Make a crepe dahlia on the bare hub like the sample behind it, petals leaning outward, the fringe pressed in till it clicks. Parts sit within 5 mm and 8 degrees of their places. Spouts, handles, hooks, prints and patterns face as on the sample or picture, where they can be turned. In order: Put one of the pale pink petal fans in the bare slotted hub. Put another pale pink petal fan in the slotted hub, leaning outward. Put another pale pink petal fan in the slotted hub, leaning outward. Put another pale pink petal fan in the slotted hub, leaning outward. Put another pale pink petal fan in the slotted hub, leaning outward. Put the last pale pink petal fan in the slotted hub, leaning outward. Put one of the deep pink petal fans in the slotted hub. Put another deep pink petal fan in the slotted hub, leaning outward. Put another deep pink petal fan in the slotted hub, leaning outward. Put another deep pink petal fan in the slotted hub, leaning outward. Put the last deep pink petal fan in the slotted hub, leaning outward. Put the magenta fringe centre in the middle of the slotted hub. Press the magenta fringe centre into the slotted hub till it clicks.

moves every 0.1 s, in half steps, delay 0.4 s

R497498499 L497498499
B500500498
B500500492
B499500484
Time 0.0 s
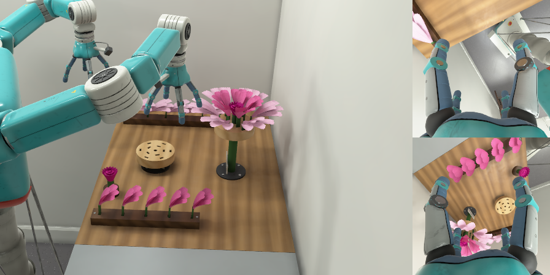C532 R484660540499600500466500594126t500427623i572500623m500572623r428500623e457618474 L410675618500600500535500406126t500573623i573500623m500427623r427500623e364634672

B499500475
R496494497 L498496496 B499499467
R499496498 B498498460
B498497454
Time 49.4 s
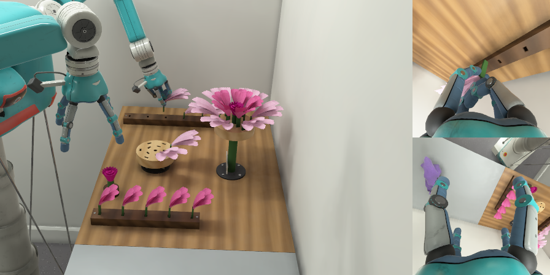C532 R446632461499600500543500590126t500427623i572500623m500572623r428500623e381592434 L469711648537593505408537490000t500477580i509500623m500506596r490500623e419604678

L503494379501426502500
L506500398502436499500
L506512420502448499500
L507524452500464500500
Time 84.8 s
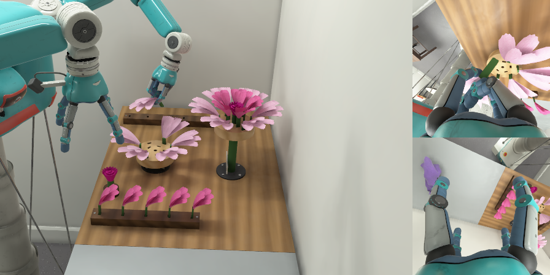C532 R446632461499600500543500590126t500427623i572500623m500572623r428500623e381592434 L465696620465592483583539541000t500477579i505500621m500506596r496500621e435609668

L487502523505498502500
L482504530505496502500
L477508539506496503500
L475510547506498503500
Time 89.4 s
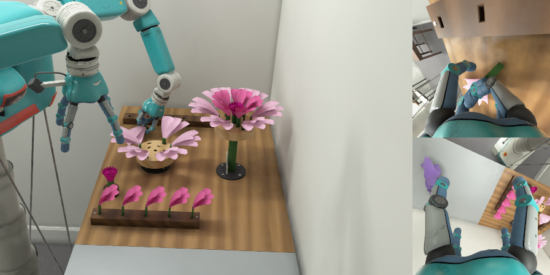C532 R446632461499600500543500590126t500427623i572500623m500572623r428500623e380592434 L451736645455589502570534563000t500477579i521500623m500506596r479500623e442627664

L501482497509486452500
L496488497509488452500
L495492496510492454500
L496494497511492456500
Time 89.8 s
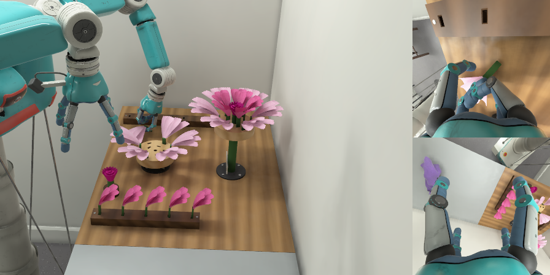C532 R446632461499600500543500590126t500427623i572500623m500572623r428500623e380592434 L452733645478598505570512570000t500477579i522500623m500506596r478500623e437620668

L500494496508494460500
L501494497507496469500
L502496499505498479500
hold
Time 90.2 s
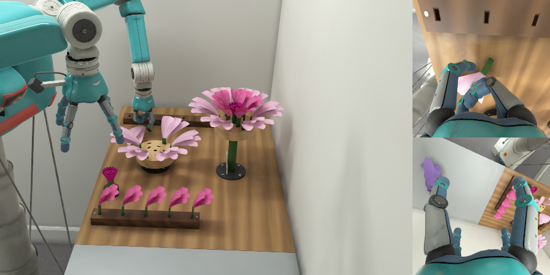C532 R446632461499600500543500590126t500427623i572500623m500572623r428500623e380592434 L452732644507599511566487574000t500477579i522500623m500506596r478500623e432617672

hold
hold
L499504503501496497500
L499510503503494494500
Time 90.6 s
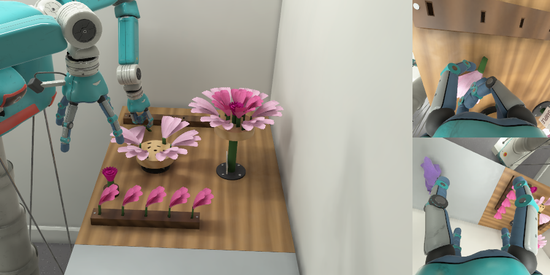C532 R446632461499600500543500590126t500427623i572500623m500572623r428500623e380592434 L452731644522596515562474574000t500477579i522500623m500506596r478500623e431618673

L499512503504492491500
L502510504503492492500
L502506504
hold
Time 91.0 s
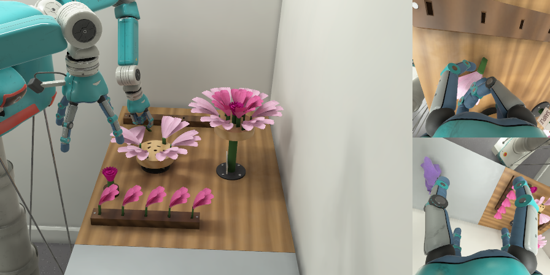C532 R446632461499600500543500590126t500427623i572500623m500572623r428500623e380592434 L453733644524596517560472575000t500477579i522500623m500506596r478500623e432620673

hold
hold
Li492500501r508500501
Li491500500r509500500
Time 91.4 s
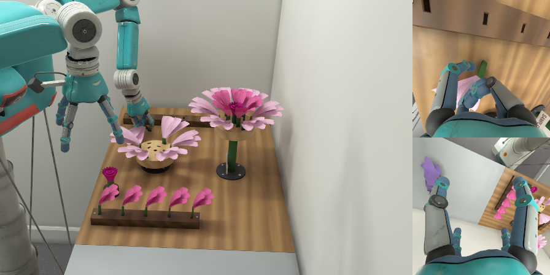C532 R446632461499600500543500590126t500427623i572500623m500572623r428500623e380592434 L453734645527595519556469577000t500477579i522500623m500506596r478500623e433622672

Li490500499r510500499
Li487500496r513500496
Li487500495r513500495
Li487500495r513500495
Li487500494r513500494
Lr513500494
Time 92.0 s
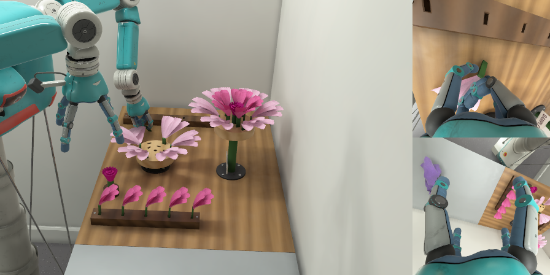C532 R446632461499600500543500590126t500427623i572500623m500572623r428500623e380592434 L453734645526595519556469577000t500477579i513500623m500506596r487500623e433622672

hold
Lr513500493
hold
hold
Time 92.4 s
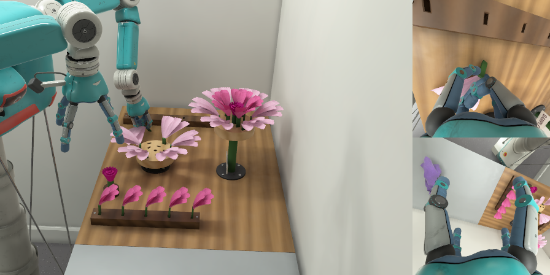C532 R446632461499600500543500590126t500427623i572500623m500572623r428500623e380592434 L453734645527595519556469577000t500477579i510500623m500506596r490500623e433622672

L498490501
L498482501497500504500
L500466500491504509500
L501454502486508512500
L502444499484518517500
L503438496482528523500
L506440495482534523500
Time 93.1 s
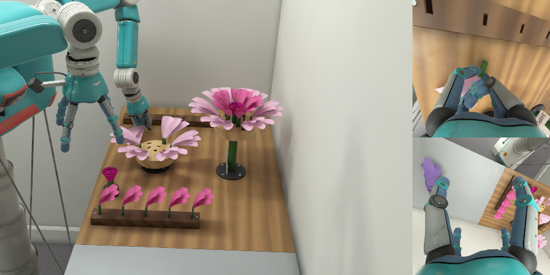C532 R446632461499600500543500590126t500427623i572500623m500572623r428500623e380592434 L453731644524596516558473577000t500477579i510500623m500506596r490500623e431618674

L506446495485538523500
L505448493487540527500
L506444490487546531500
L508436485488556538500
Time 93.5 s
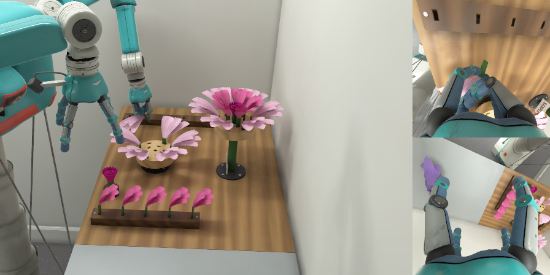C532 R446632461499600500543500590126t500427623i572500623m500572623r428500623e380592434 L453719644511599500573492568000t500477579i510500623m500506596r491500623e422607677

L509432473491566539500
L507438456495572534500
L505452436500574527500
L504468417503576519500
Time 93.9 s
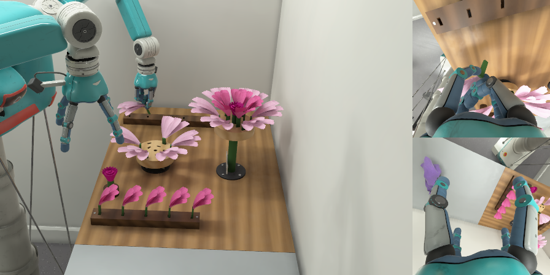C532 R446632461499600500543500590126t500427623i572500623m500572623r428500623e380592434 L455709642491599492589512544000t500477579i509500623m500506596r491500623e420603677

L501480402503576510500
L500488396501576506500
L503498402500574504500e580528420
L505514419502566504500
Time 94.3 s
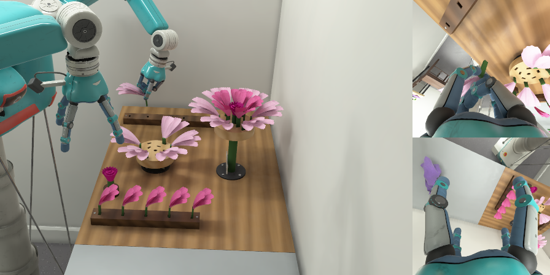C532 R446632461499600500543500590126t500427623i572500623m500572623r428500623e380592434 L456696628465594505593535487000t500477579i509500623m500506596r491500623e432608670

L506534443501556502500
L509556469500546500500
L511566487500536500500
L510566497500528500500
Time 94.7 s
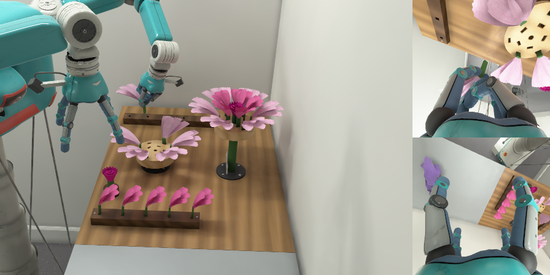C532 R446632461499600500543500590126t500427623i572500623m500572623r428500623e380592434 L457697608470592525571539442000t500477579i509500623m500506596r491500623e449614655

L509556500499522498500
L504538500497514499500
L503518501498508501500
L501506502
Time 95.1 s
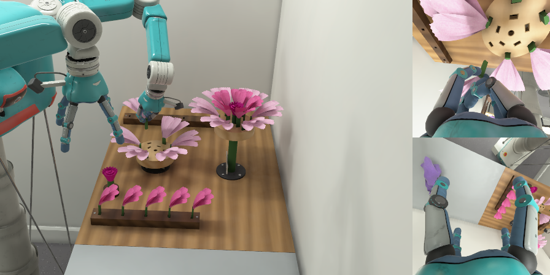C532 R446632461499600500543500590126t500427623i572500623m500572623r428500623e380592434 L460708604477592533553540425000t500477579i509500623m500506596r491500623e456623645

hold
hold
hold
L499498498
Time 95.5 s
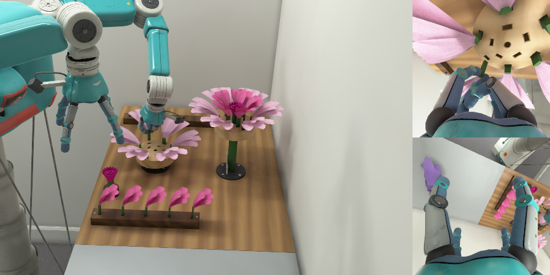C532 R446632461499600500543500590126t500427623i572500623m500572623r428500623e380592434 L461716604480592534545539420000t500477579i509500623m500506596r491500623e456626644

L501502497502498504500
L500506500
L498508501
L496508502
L496506502
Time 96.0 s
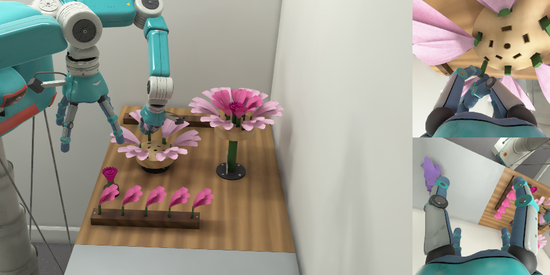C532 R446632461499600500543500590126t500427623i572500623m500572623r428500623e381592434 L461717603478591534545541421000t500477579i509500623m500506596r491500623e457627643

L496506502
L498508501
L498508501
L498504501
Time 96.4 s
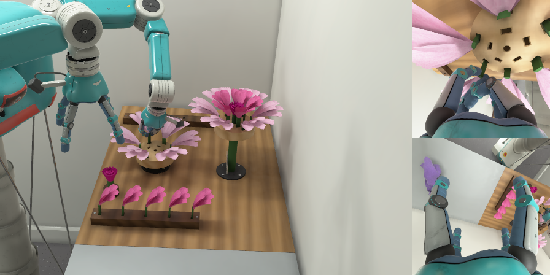C532 R446632461499600500543500590126t500427623i572500623m500572623r428500623e381592434 L461719603478591534545541421000t500477579i509500623m500506596r491500623e457628642

hold
hold
L498504501
L498508501
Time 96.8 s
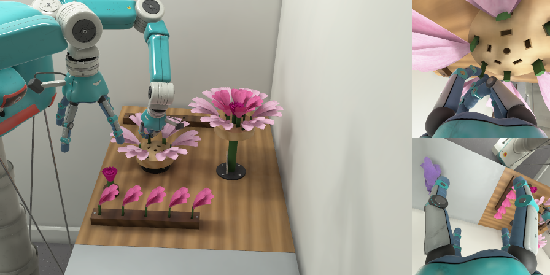C532 R446632461499600500543500590126t500427623i572500623m500572623r428500623e381592434 L461720603478591535545541421000t500477579i509500623m500506596r491500623e457629642

L498512501
L499514503
L499514503
L498512501
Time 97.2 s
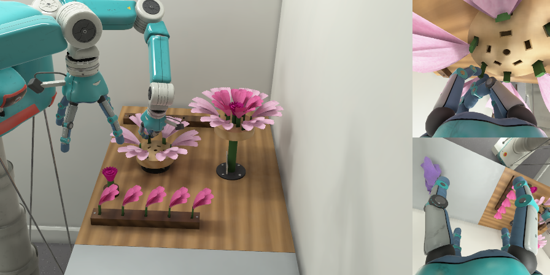C532 R446632461499600500543500590126t500427623i572500623m500572623r428500623e381592434 L461721603478591535545541421000t500477579i509500622m500506596r492500623e457630642

hold
hold
hold
Li508500500r492500500
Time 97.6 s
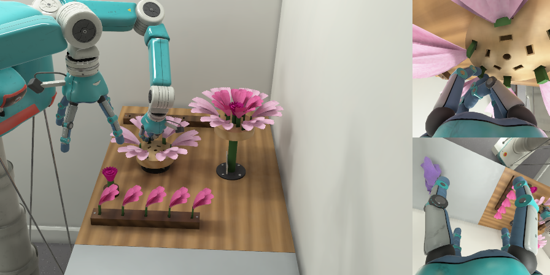C532 R446632461499600500543500590126t500427623i572500623m500572623r428500623e381592434 L461723604478591535545541421000t500477579i509500622m500506596r492500622e457632641

hold
Li508500500r492500500
L498498501i508500499r491500500
Li505500500r495500500
Li503500501r497500501
Li501500502r500500501
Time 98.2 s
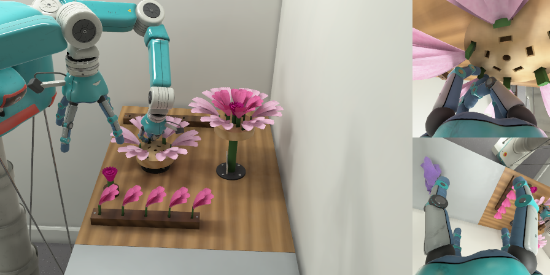C532 R446632461499600500543500590126t500427623i572500623m500572623r428500623e381592434 L461724604478591535545541421000t500477579i515500622m500506596r486500622e457632641

Li500500503
Li499500502
hold
Li499500499
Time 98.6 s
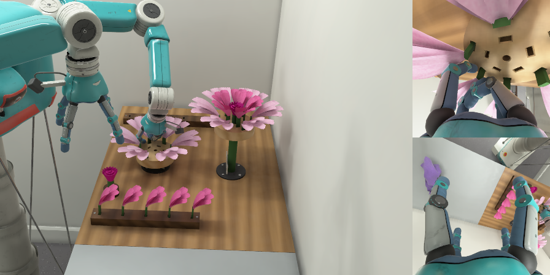C532 R446632461499600500543500590126t500427623i572500623m500572623r428500623e381592434 L461724604478591535545541421000t500477579i519500624m500506596r481500623e457632641

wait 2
L500490500
L501480497e503486496
L501460493
L503440489498498496500
L501418479491490491500
L492404468482480487500
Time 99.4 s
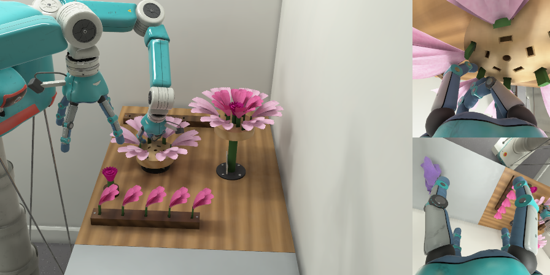C532 R446632461499600500543500590126t500427623i572500623m500572623r428500623e381592434 L461723603478591535545541421000t500477579i518500623m500506596r482500623e457631641

L481398451472462476500
L472400438465448466500
L459420425466442464500
L448446412472442467500e506478486
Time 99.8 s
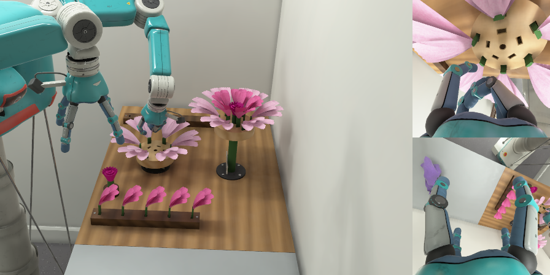C532 R446632461499600500543500590126t500427623i572500623m500572623r428500623e380592434 L462706598482595527553532422000t500477579i518500623m500506596r482500623e455621646

L442480401483450475500
L437506395490456485500
L433524393495462491500
L431532392498464496500
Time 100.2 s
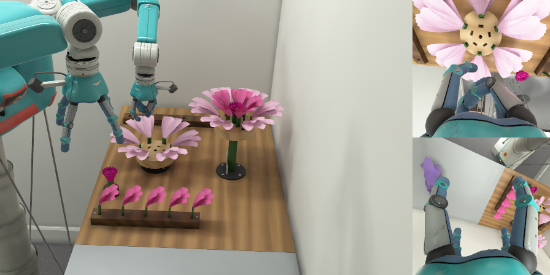C532 R446632461499600500543500590126t500427623i572500623m500572623r428500623e381592434 L455691584499600502581502442000t500477579i518500623m500506596r482500623e452613650

L431534392499466498500
L432532394498466496500
L436530402498470496500
L444526418499476498500
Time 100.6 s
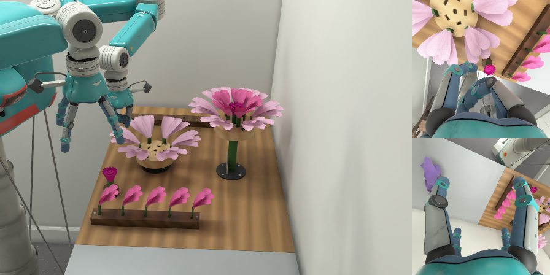C532 R446632461499600500543500590126t500427623i572500623m500572623r428500623e381592434 L440694558511599497595489472000t500477579i518500623m500506596r482500623e463622623

L459518442499482498500
L475510465499488498500
L488502486
hold
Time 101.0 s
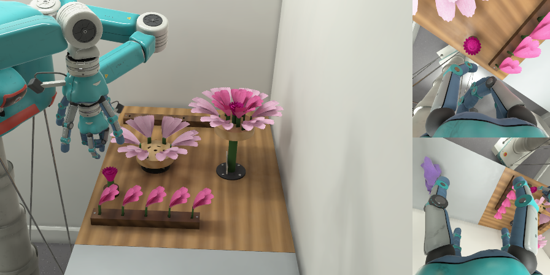C532 R446632461499600500543500590126t500427623i572500623m500572623r428500623e380592434 L428701537513599499599487494000t500477579i518500623m500506596r482500623e463634594

L498498501
hold
L498498501m500506491
Lt500498509i500500502m500506497r501500502
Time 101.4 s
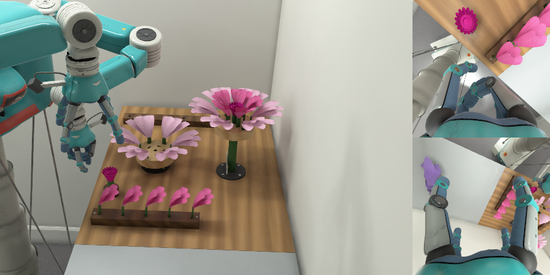C532 R446632461499600500543500590126t500427623i572500623m500572623r428500623e380592434 L425703532514599500599486499000t500477579i518500623m500506596r482500623e461636588

Lt500496518i498500503m500499515r501500504
Lt500498526i499500505m500484530r501500507
Lt500500527i504500506m500478528r497500506
Lt500504525i500500504m500490514r501500503
Li502500502m500509502
Lt500505506i497500500r503500500
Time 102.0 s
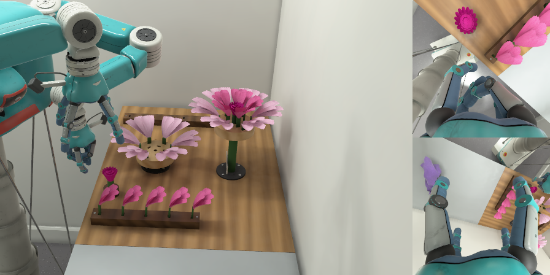C532 R446632461499600500543500590126t500427623i572500623m500572623r428500623e381592434 L424703532514599500599486499000t500472583i518500627m500492617r481500627e461636588

Lt500502502i497500500m500511499
L497500499
L496510493t500502502m500510499
L494524485t500506505m500509499
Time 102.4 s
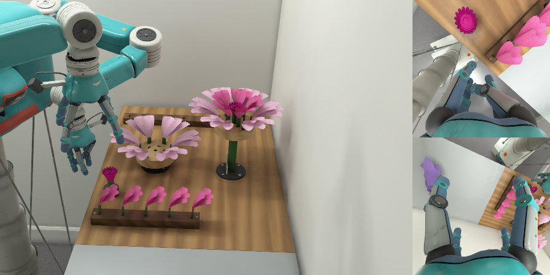C532 R446632461499600500543500590126t500427623i572500623m500572623r428500623e381592434 L424703532514599500599486499000t500474606i520500631m500467633r481500630e461636588

L492544472
L494562463t500502501
L497570463500502500500t500501500m500507499
L501566468t500499499
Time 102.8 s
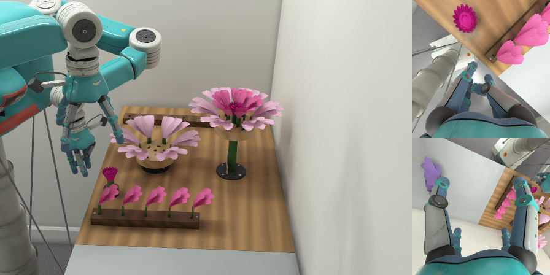C532 R446632461499600500543500590126t500427623i572500623m500572623r428500623e380592434 L424706531514599500599486499000t500475606i518500631m500468633r482500630e460638587

L504548478
L505526488
L503510496
hold
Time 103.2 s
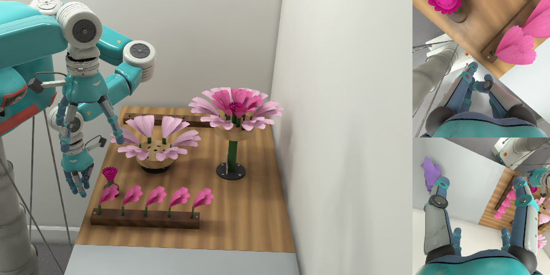C532 R446632461499600500543500590126t500427623i572500623m500572623r428500623e380592434 L424722522514599500599486498000t500479609i518500631m500473632r482500630e455647580

hold
Lt500501500
L500498500t500500499
L507500501m500504499
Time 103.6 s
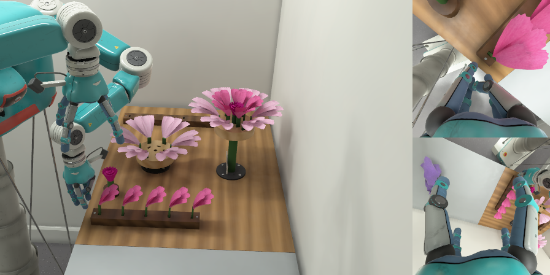C532 R446632461499600500543500590126t500427623i572500623m500572623r428500623e380592434 L425724521514599500599486498000t500479609i518500631m500473632r482500630e454649579

L516500501t500499500
L528502501
L535506502t500500501m500504499
L530506502t500501500
L521502502t500500499m500505499
L512500501t500501500
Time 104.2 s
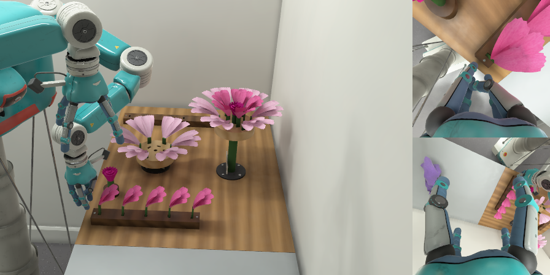C532 R446632461499600500543500590126t500427623i572500623m500572623r428500623e381592434 L429725521514599500599486498000t500479609i518500631m500474631r482500630e455649581

Lt500499500m500502500
Lt500500501m500502500
Lt500499500
Li506500501m500501500r494500500
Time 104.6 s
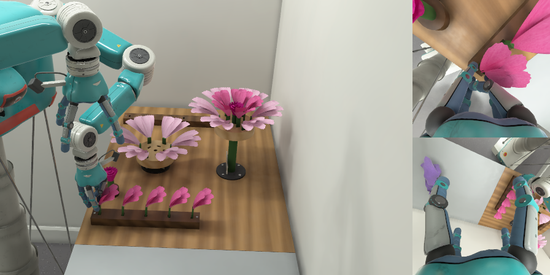C532 R446632461499600500543500590126t500427623i572500623m500572623r428500623e380592434 L434726522514599500599486498000t500479608i518500631m500475631r482500630e456648583

Lt500499500i502500500m500502500r502500499
Lt500499500i494500498m500503500r510500497
Lt500498500i486500496r514500496
Li486500496m500505499r513500495
Li487500495r513500494
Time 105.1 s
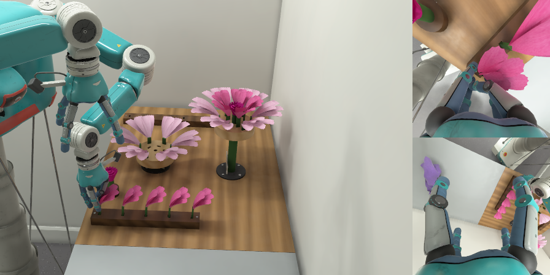C532 R446632461499600500543500590126t500427623i572500623m500572623r428500623e380592434 L434726521514599500599486498000t500478609i520500631m500473632r480500630e456648583

Li487500495m500506499r513500494
Lt500498499
Lr513500494
Lm500506499
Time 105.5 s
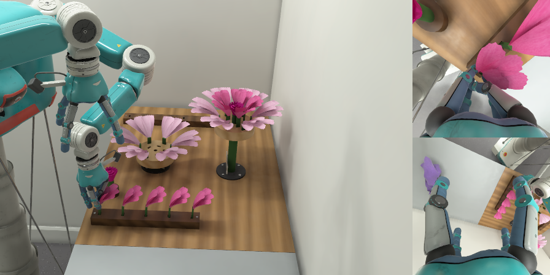C532 R446632461499600500543500590126t500427623i572500623m500572623r428500623e381592434 L434726521514599500599486498000t500477609i511500629m500472632r490500628e456648583

Lm500507499
Li488500495
hold
L498496501
L498490501
L500482500
L504468503
L505452506
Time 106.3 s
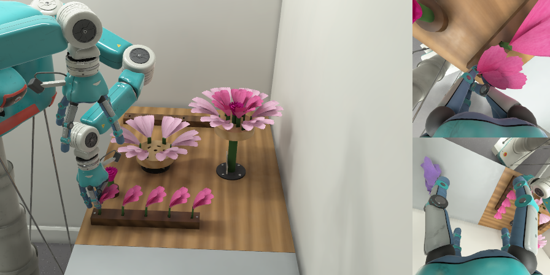C532 R446632461499600500543500590126t500427623i572500623m500572623r428500623e381592434 L434726521514599500599486498000t500476610i510500629m500472632r491500627e456648583

L513434516499506498500
L525418527500512496500
L538406543500516496500
L545402556500522496500
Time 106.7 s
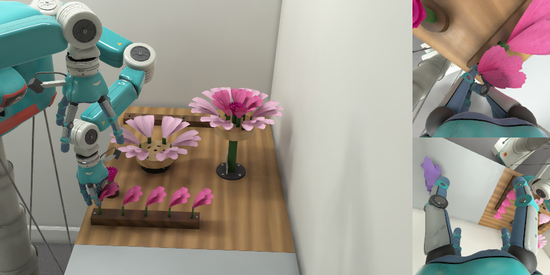C532 R446632461499600500543500590126t500427623i572500623m500572623r428500623e381592434 L434721522514599500599486498000t500476610i510500629m500472632r491500627e457645584

L551412573500530496500
L551428586500538496500e515428612
L551450604499546498500
L551466616500552500500
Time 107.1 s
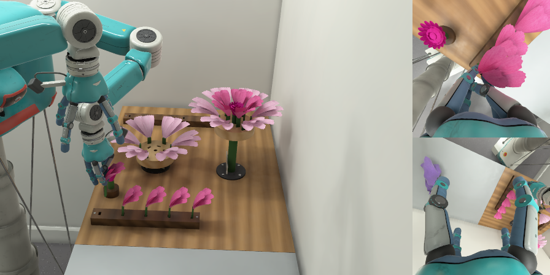C532 R446632461499600500543500590126t500427623i572500623m500572623r428500623e380592434 L442701530517599497598483486000t500476610i510500629m500472632r491500627e463630595

L553478624500558500500
L552484626500560500500
L551486625502558499500
L548492615502556499500
